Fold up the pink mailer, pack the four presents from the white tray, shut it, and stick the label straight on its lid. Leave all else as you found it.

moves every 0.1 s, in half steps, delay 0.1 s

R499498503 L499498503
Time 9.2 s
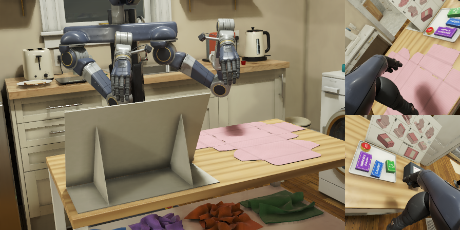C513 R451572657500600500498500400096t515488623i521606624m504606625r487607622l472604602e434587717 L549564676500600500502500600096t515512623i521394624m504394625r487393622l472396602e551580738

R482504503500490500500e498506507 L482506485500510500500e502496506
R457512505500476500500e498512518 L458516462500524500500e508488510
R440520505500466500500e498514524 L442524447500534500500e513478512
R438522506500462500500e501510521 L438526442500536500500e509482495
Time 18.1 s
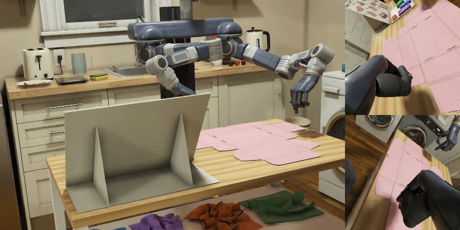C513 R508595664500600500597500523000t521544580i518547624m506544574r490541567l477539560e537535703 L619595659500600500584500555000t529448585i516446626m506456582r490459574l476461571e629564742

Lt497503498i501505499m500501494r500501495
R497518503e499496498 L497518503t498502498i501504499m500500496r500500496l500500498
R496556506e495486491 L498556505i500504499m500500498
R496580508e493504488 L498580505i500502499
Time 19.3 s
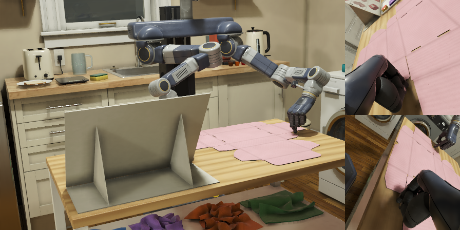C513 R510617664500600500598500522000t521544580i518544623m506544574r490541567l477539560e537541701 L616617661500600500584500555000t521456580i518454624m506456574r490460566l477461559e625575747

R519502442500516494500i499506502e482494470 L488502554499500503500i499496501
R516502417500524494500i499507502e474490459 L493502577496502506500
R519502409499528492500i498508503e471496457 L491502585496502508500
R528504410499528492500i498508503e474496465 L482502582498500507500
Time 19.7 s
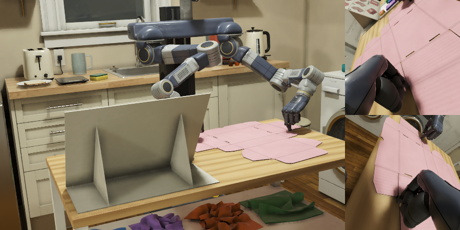C513 R514617654503600501599497512000t521543580i518543623m506544574r490541567l477539560e534539697 L613617671498600497584503554000t521456580i518454624m506456574r490460566l477461559e626582757

R535504416499528492500i498509503e479496472 L474502578498500507500e486538571
R543504420497528493500i498508503e484498480 L466502575498500507500e480538567
R550504423497528493500i498510503e489500487 L460502570496500508500e472538562
R556504428497528493500i498511503e492502490 L454502564496502508500
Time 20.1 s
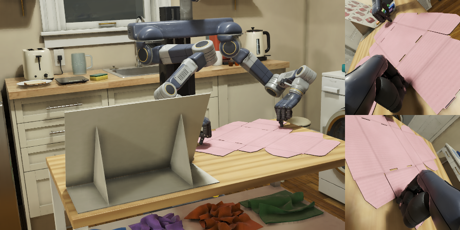C513 R524617633509600499599491489000t521544580i518542622m506544574r490541567l477539560e529538690 L607617689493600494583509554000t521456580i518455623m506456574r490460566l477461559e621593776

R563504434496528491500i498511504e496502495 L448502560498502507500i499495502
R567504441496528491500i498511504 L442502556498500507500i499494502
R572504447497528493500i498512504 L437502549498500507500
R579506455495528493500i498510503 L433502542498502507500i499493502
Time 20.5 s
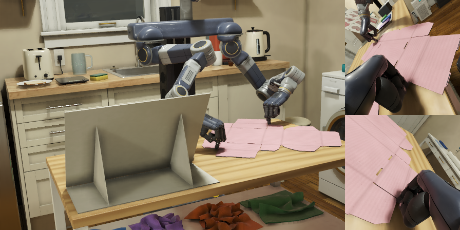C513 R536617621514599496595486472000t521544580i518546624m506544574r490541567l477539560e528538689 L597617700489599491583514554000t521456580i518454624m506456574r490460566l477461559e613600784

R584506462495528493500i498509502e518508519 L430504535498502507500
R587506470495528493500e519504521 L427504527496500508500i499493502
R588506478495528493500e520506525 L424502520496500508500i498492502
R589504486495528493500e522510530 L421502512498500507500e465518503
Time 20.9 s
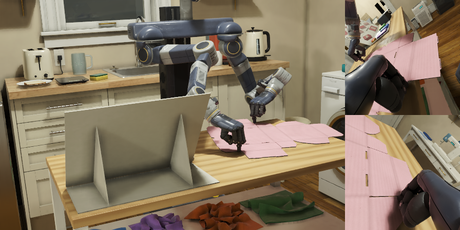C513 R553617612517598491586480453000t521544580i517552626m506544574r490541567l477539560e531539693 L583617708483598488582520553000t521456580i517454624m506456574r490460566l477461559e599607790

R592502493495528493500e524512536 L419502505498500505500i499493502e430520501
R595504503493526494500e523514538 L420502498496500506500i499493502
R593504510493526494500i499505501e522510541 L421500489496500506500
R590504518494528496500i499504501e522512541 L423500482496500506500i499497501e473508495
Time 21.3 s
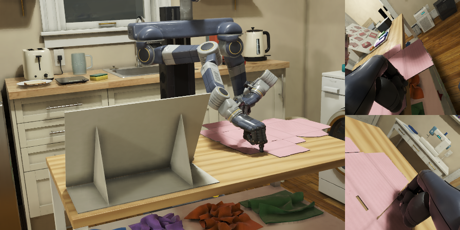C513 R573617609519597484574475437000t521544580i517552626m506544574r490541567l477539560e536541700 L566617708479597486581525553000t521456580i517449625m506456574r490460566l477461559e584612790

R591506526494528496500i499503501e520510537 L424500475496500508500e492502495
R575492523494522496500i500501500e516504530 L441486479496500506500
R540462509497512497500i500501500e511494524 L468458495e508500476
R505434496497502499500e507474514 L496436506500500500500i501505499e553494471
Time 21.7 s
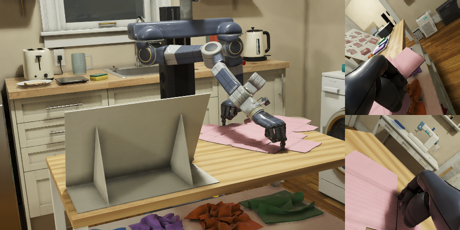C513 R591617613519595477560470426000t521544580i516554626m506544574r490541567l477539560e540542708 L550617704475595484580530552000t521456580i516447626m506456574r490460566l477461559e579614788

R480426499498494501500i500496499e504456511 L515432505502498499500e589482469
R459440511500488500500i501494499 L537442490502494499500i501505499e595472469
R431468528502480499500i501496499 L565466474503488497500e584468473
R410486538500474500500i501497499 L583484460505486496500
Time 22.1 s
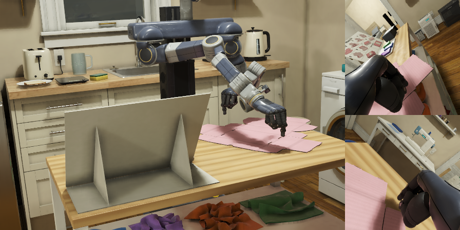C513 R586603614520595477563469429000t521544580i517550625m506544574r490541567l477539560e541532712 L555602703476596484579529555000t521456580i517451625m506456574r490460566l477461559e599608780

R405490542500470500500 L588490456505484496500
R405490542500470500500 L589492458507484495500
R405492542500470500500e491486482 L589492458506484493500
R403492543502470499500e488488473 L589492458506484493500
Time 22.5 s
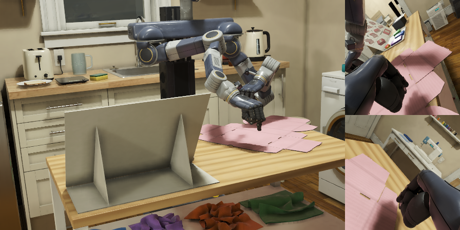C513 R569601622524595480575469442000t521544580i518546624m506544574r490541567l477539560e542530714 L573601694480597486573524563000t521456580i518453624m506456574r490460566l477461559e609603777

R404494545502470499500e485494467 L586492457504484494500
R407496548502468499500e481494460 L585492453504484494500
R412494555503468501500e481498462 L582492446506484493500
R416496561503466501500e482504464 L575494438508482493500
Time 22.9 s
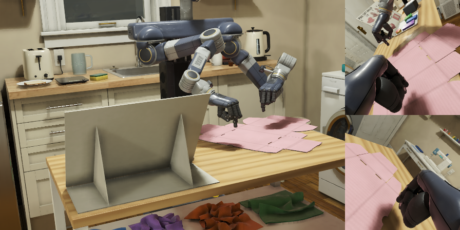C513 R549599631528595485586468460000t521544580i518546624m506544574r490541567l477539560e539527708 L593599685486598488566518573000t521456580i518454624m506456574r490460566l477461559e618595772

R425500569503464501500e480500463 L566496432507482491500
R434502574503464501500e482500468 L558498427505480492500
R442500578502462499500e486510473 L550498423506480493500
R444502579502462499500e486508475 L548500422506480493500
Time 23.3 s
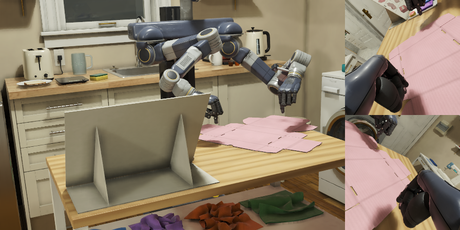C513 R532599648531595494594469486000t521544580i518546624m506544574r490541567l477539560e535527701 L610598668492599493555510583000t521456580i518454624m506456574r490460566l477461559e626583758

R444502579503464501500e479482474 L547500420505482492500
R447502580504464500500e469460469 L545502421507482491500
R447502582504462500500e465458468 L545500421507480491500
R456502566503468501500e472466476 L536500435504484492500
